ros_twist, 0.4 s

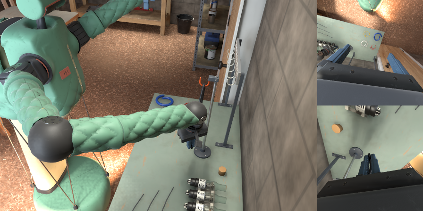R 798 -231 152, 0 20 -98, -84 -54 -11, 8. L 530 121 615, 0 0 -100, 0 100 0, 110. Camera 807 -1050 973, -15 78 -61, 98 21 3

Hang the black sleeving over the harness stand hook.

right_twist: {linear: {x: -0.001, y: 0.020, z: -0.007}, angular: {x: 0.00, y: 0.00, z: 0.00}}
right_gripper: {position: 0.000}
left_twist: {linear: {x: -0.001, y: 0.003, z: 0.000}, angular: {x: 0.00, y: 0.00, z: 0.00}}
left_gripper: {position: 0.110}
